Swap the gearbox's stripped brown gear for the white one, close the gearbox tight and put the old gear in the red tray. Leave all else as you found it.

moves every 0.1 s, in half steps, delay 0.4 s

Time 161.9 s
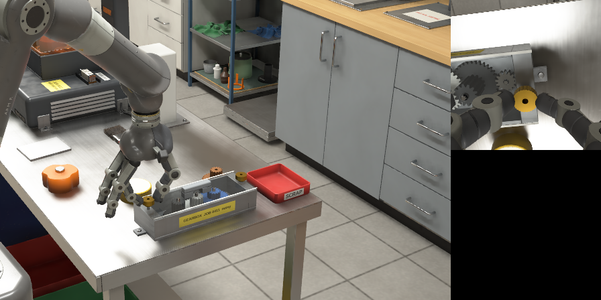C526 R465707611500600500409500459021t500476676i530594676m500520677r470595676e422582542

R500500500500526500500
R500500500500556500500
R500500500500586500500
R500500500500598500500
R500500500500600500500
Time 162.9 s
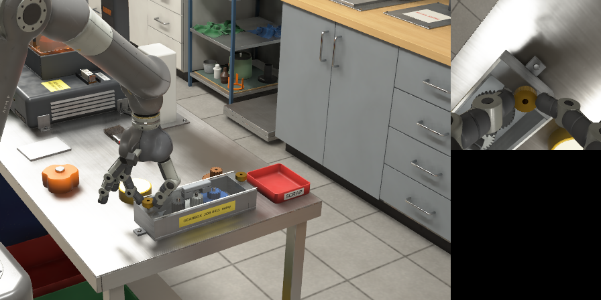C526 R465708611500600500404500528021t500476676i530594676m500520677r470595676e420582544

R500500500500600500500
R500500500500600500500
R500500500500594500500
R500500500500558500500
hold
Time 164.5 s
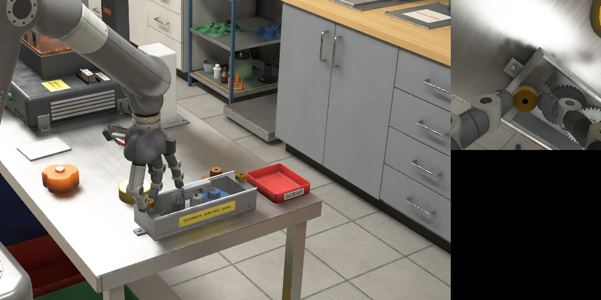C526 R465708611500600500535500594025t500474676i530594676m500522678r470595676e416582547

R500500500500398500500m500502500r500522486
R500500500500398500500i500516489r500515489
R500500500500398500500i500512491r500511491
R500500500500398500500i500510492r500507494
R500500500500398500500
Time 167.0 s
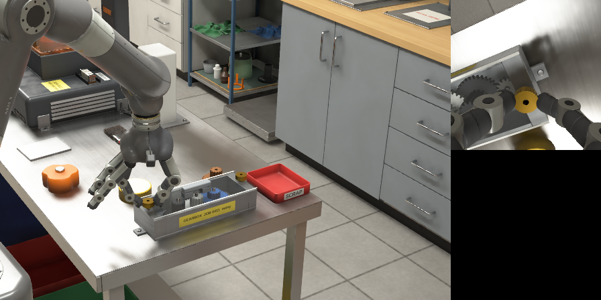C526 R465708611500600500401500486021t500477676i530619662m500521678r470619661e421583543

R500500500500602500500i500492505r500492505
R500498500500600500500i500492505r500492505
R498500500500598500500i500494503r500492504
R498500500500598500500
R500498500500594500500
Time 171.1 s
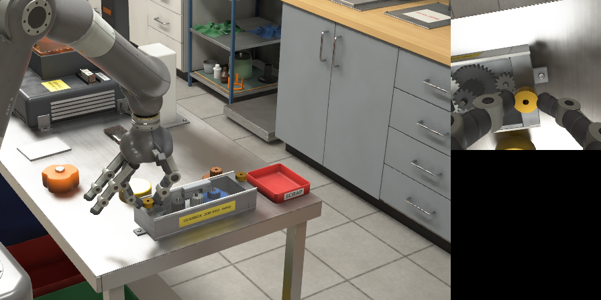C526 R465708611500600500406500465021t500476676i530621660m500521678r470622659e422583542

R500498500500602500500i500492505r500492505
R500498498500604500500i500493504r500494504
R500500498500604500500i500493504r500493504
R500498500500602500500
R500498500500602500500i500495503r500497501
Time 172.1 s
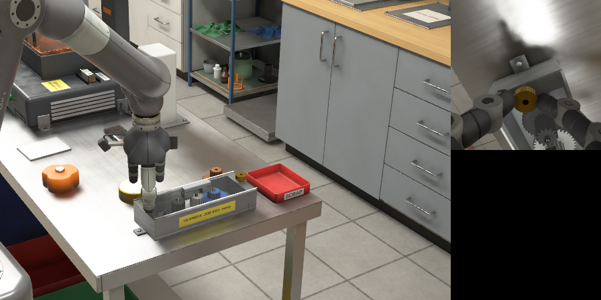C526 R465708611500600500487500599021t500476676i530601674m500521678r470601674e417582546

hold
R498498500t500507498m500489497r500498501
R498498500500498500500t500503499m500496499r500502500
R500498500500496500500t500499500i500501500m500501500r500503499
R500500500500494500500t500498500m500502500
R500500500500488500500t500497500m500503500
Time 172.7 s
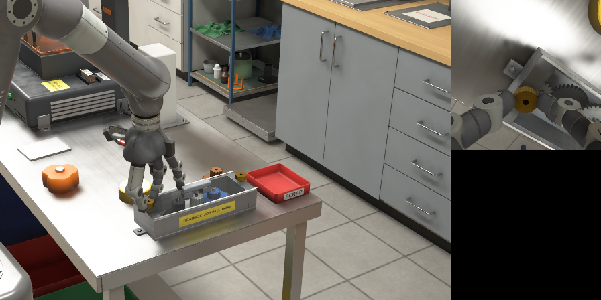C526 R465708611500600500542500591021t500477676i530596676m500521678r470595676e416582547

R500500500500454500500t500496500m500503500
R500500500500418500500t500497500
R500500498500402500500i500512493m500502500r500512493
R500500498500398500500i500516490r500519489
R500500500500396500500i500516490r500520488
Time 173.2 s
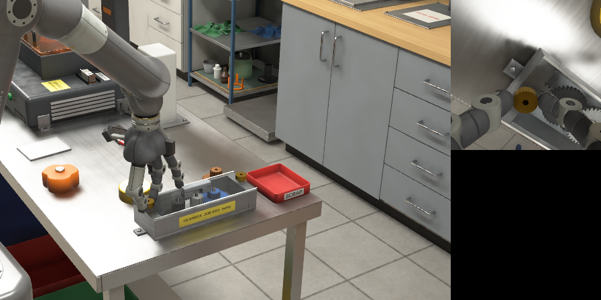C526 R465708611500600500536500593026t500474676i530597676m500523678r470597675e416582547

R500500500500396500500i500516489r500516489
R502500500500398500500i500513490r500509492
R500500500500398500500r500505495
R500500500500398500500r500504497
R500500500500398498500i500505496r500503497
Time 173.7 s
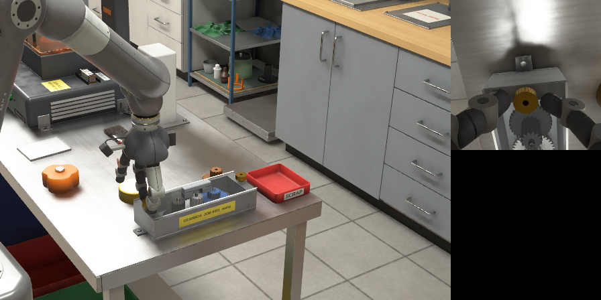C526 R465708611500600500450500587031t500471676i530611668m500526678r470614666e418582545

R500498500500398500500i500505496r500505496
R500498500500404500500
R502500500500438500500i500501499
R500502500500478500500
R500500500
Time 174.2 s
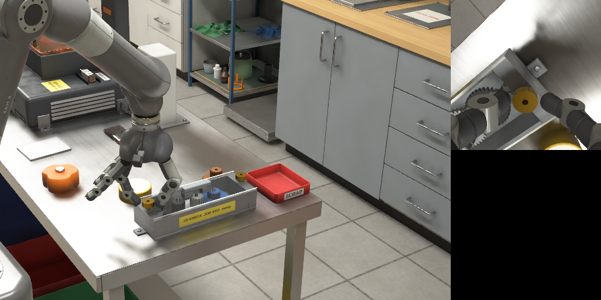C526 R465708611500600500400500506031t500471676i530621660m500526678r470622659e421582543

Ri500502498
hold
hold
Rt500505500i500502498m500494500
hold
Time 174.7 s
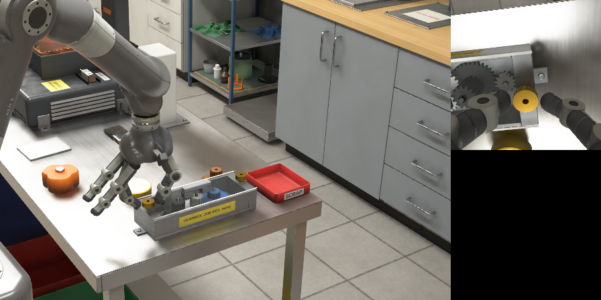C526 R465708611500600500409500459031t500471676i530623658m500526678r470625657e423583542

Rt500505500i500502498m500494500
R500500500500502500500t500505500m500499500
R500500500500506500500t500503499i500502498m500494498r500499501
R500500500500516500500t500506498i500499501m500489496r500495504
R500500500500550500500t500508497i500495504m500484494r500493506
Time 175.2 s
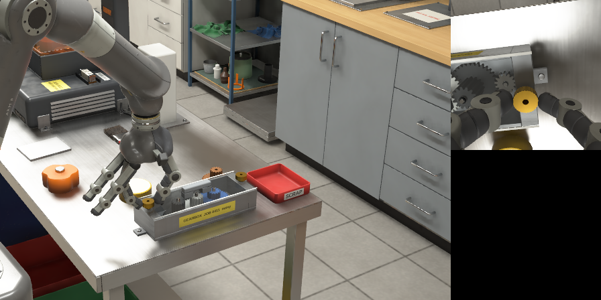C526 R465708611500600500408500460025t500475676i530622659m500522679r470625657e423583542

R500500500500584500500t500508497i500492507r500493506
R500500500500600500500t500509497i500491507r500492506
R500500500500602500500i500492506r500492506
R500500500500602500500i500494504r500492506
R500500500500604500500i500497502r500492505
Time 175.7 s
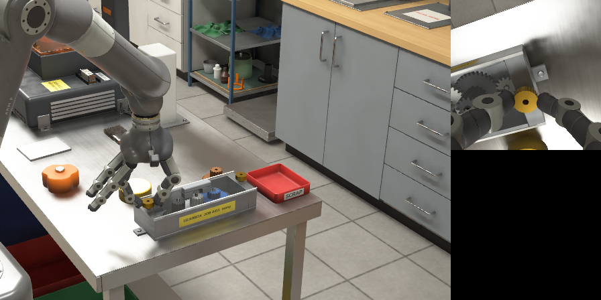C526 R465708611500600500401500486022t500476676i530619662m500521678r470620661e422583542

R500500500500604500500r500492505
R500500500500602500500
R500500500500602500500r500494503
R500500500500602500500
R500500500500600500500r500495502
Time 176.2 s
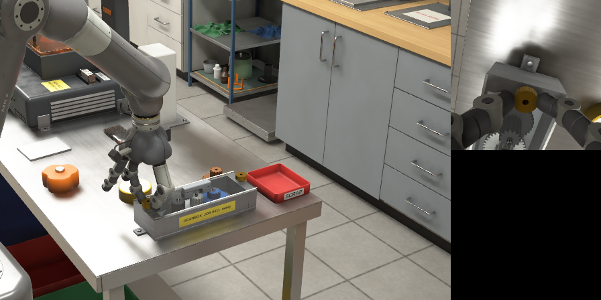C526 R465708611500600500427500568022t500476676i530606671m500521678r470610669e419582544

R500500500500594500500r500495502
R500500500500560500500i500502499r500495502
R500498500500522500500
hold
hold
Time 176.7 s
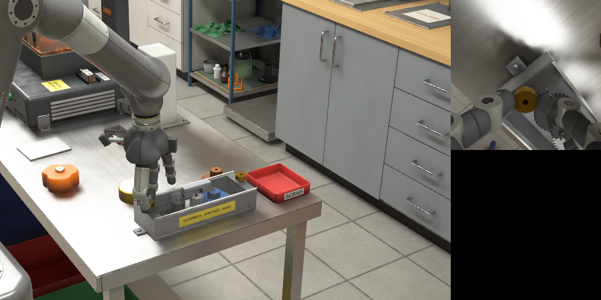C526 R465708611500600500524500597022t500476676i530606672m500521678r470600674e417582547

R498500500500498500500t500507497m500488496
R498500500500496500500t500503499m500495499
R500500500500494500500t500499500m500501500
R500500500500484500500t500498500m500502500
R500500500500450500500t500497500m500503500
R500500498500416500500t500496500m500504500
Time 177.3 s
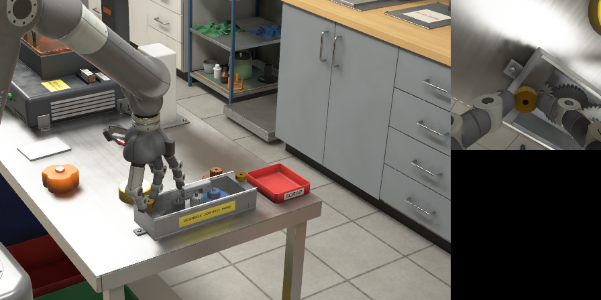C526 R465708611500600500541500591022t500476676i530608671m500521678r470596676e416582547

R500500498500400500500
R500500500500398500500t500498500i500507495r500513493
R500500500500398500500i500508494r500517491
R500500500500398500500i500508494r500517490
R500500500500398500500i500508493r500515489
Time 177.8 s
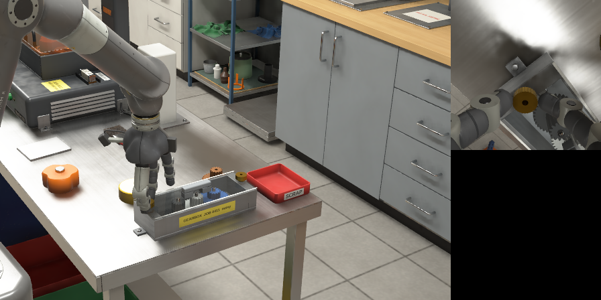C526 R465708611500600500505500600028t500473676i530608671m500524678r470596676e417582546

R502500500500398500500i500510492r500513490
R502498500500398500500
R500498500500398500500r500506495
R500500500500398500500i500502498
R500500500500404500500
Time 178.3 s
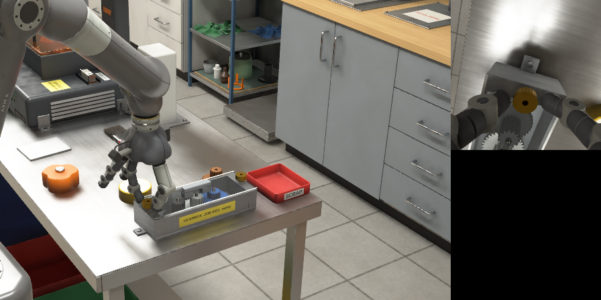C526 R465708611500600500419500559032t500471676i530616664m500526679r470614665e419582544

R500500500500442500500
R500500500500480500500
hold
hold
Rt500505500m500495500
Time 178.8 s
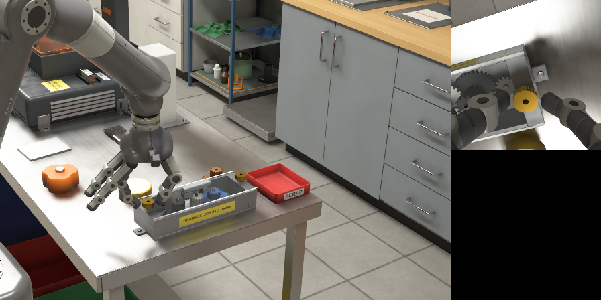C526 R465708611500600500405500467032t500471676i530624657m500526679r470624657e422583542

R500500500500502500500m500494500
Rt500505500m500494500
R500500500500502500500t500505500m500494500
R500500500500506500500t500503499i500499501m500495498r500499501
R500500500500516500500t500505498i500495504m500490496r500496504
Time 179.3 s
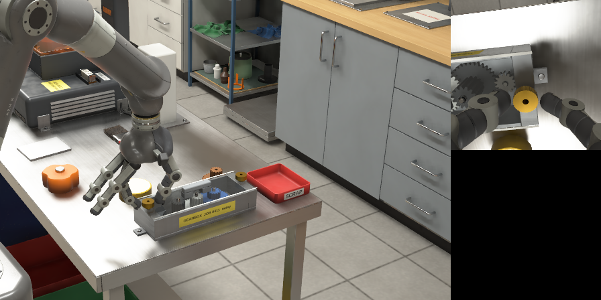C526 R465708611500600500409500459028t500473676i530625657m500524679r470624657e423583542

R500500500500550500500t500508497i500493506m500485494r500493506
R500500500500584500500t500509497i500492506r500493506
R500500500500600500500t500509497i500492506r500492506
R500500498500602500500i500492506r500492506
R500500498500602500500i500492505r500492506
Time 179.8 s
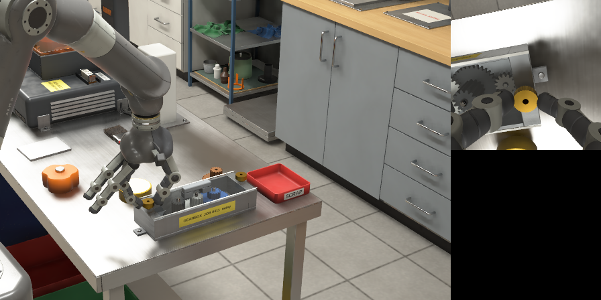C526 R465708611500600500405500470023t500475676i530622659m500521678r470623659e423583542

R500498498500602500500i500492505r500492505
R500498498500604500500i500492505r500492505
R500500498500604500500i500492505r500492505
R500500498498600500500i500492505r500492505
R498500500498598500500i500491504r500493504
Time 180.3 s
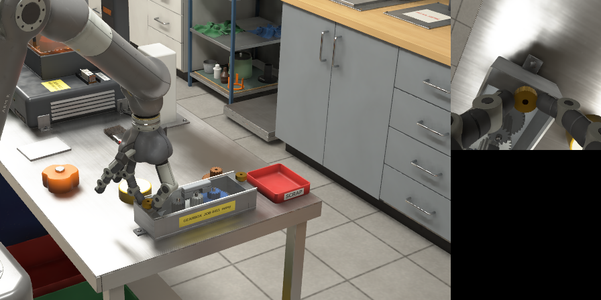C526 R465709611500600500415500552022t500476676i530611667m500521678r470612667e420582544

R498500500500598500500
R498498498500594500500
R498498500500564500500
hold
hold
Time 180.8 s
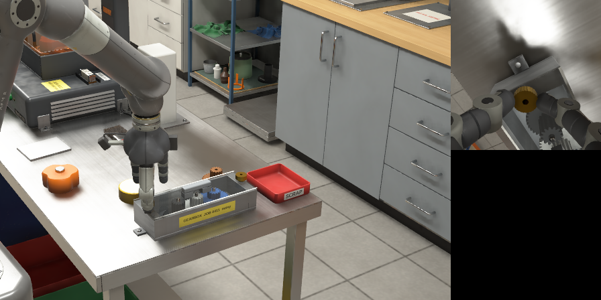C526 R465709611500600500505500600022t500476676i530598675m500521678r470600675e417582546

R498500500500500500500
hold
hold
R498498500500498500500t500508498i500499501m500488496r500499500
R498498500500496500500t500503499m500495498
R498500500500494500500t500499500i500500499m500501500r500501500
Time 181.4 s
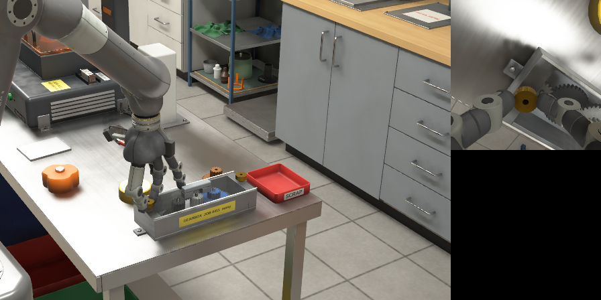C526 R465709611500600500542500591022t500476676i530595676m500521678r470599675e416582547

R498500500500484500500t500498500i500500499m500502500r500501500
R500500500500450500500t500497500m500503500
R500500500500416500500t500496500i500501500m500503500
R502500500500400500500i500503499m500503500r500501499
R502500500500396500500t500499500i500512494r500511494
R500500500500396500500i500519490r500518488
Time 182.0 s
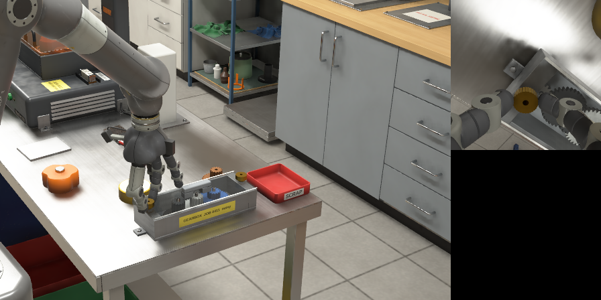C526 R465708611500600500531500595026t500474676i530595675m500523678r470599675e416582547

R500500498500398500500i500517490r500519487
R500500498500398500500i500516489
R500498500500398500500i500511491r500509493
R500498500500398500500i500509493
R500500500500398500500r500505496
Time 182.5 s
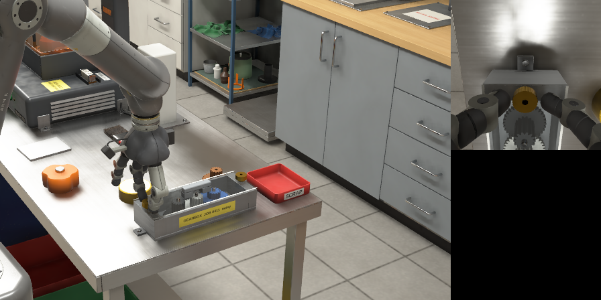C526 R465709611500600500440500580032t500471676i530609668m500526678r470612668e418582545

R500500500500398500500r500505496
R502500500500406500500r500504496
R500500500500442500500
Rr500504497
R500500500r500503497
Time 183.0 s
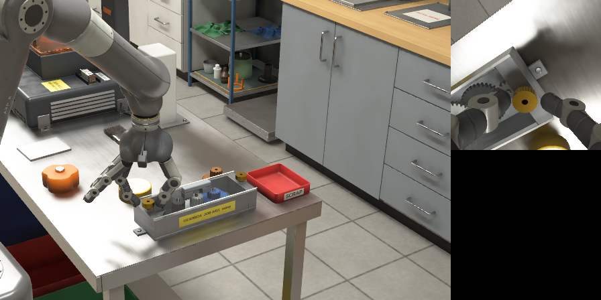C526 R465708611500600500400500494031t500472676i530624657m500526678r470621660e421582543

Rr500504497
Rt500505500m500495500
Rt500506500m500494500
Rm500494500
Rt500502500m500494500
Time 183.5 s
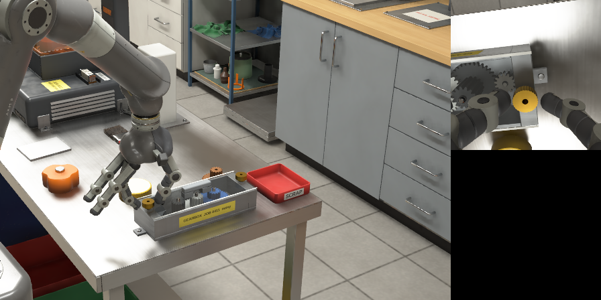C526 R465708611500600500409500459031t500472676i530624657m500526678r470624658e423583542

R500500500500502500500t500503499m500496498
R500500500500506500500t500506498i500496504m500491497r500498502
R500500500500516500500t500509496i500493506m500487494r500494505
R500500500500550500500t500509497i500493506m500486495r500490508
R500500500500584500500t500510497i500492506m500486495r500491507
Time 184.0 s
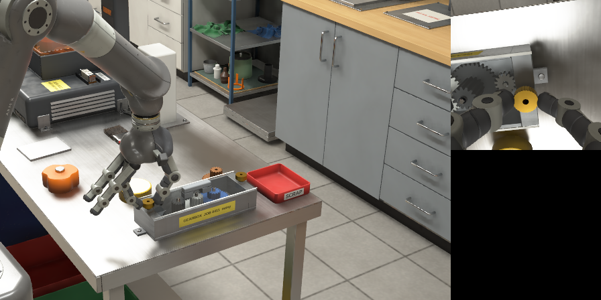C526 R465708611500600500408500460023t500475676i530624657m500522679r470624658e423583542

R500498500500598500500t500509497i500492506r500492506
R500498500500602500500i500492506r500492505
R500500500500602500500i500492505r500492505
R500500500500604500500i500492505r500492505
R500498500500604500500i500494504r500492505
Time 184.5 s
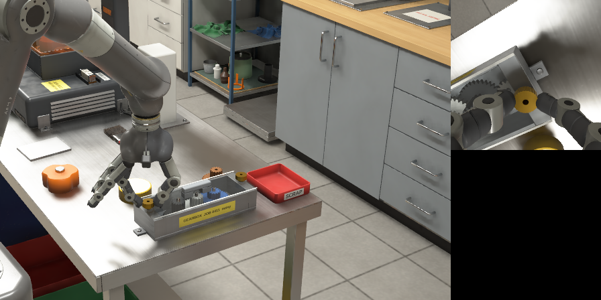C526 R465709611500600500400500506021t500477676i530616664m500521678r470615665e422583543

R500498500500602500500i500493504r500492504
R500500500500602500500
R500500500500602500500i500498501
R498498500500600500500i500498501r500496502
R498498500500594500500
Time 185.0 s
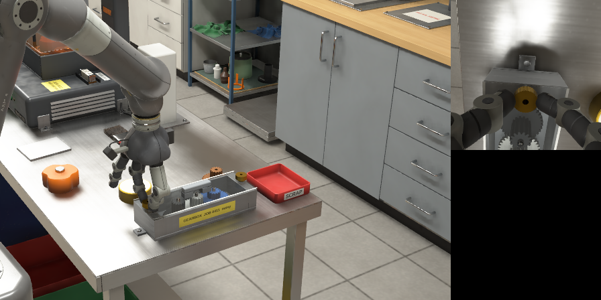C526 R465709611500600500450500587021t500477676i530605672m500521678r470603673e419582545

R500500500500560500500
R500500500500522500500
hold
hold
R498498500500498500500t500507498i500499500m500489496
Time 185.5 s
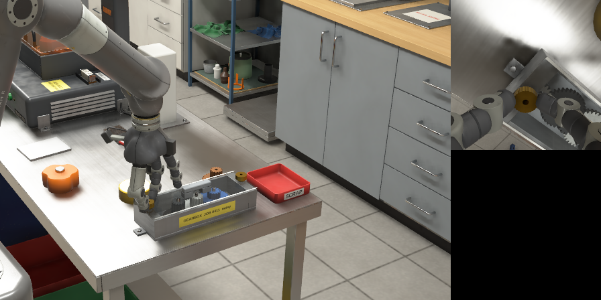C526 R465709611500600500538500593021t500477676i530600674m500521678r470596676e416582547

R498498500500496500500t500503499m500496499
R500500500500492500500t500499500i500501500m500501500
R500500500500484500500t500498500i500501500m500502500
R500500500500452500500t500497500m500503500
R500500500500416500500t500496500m500504500
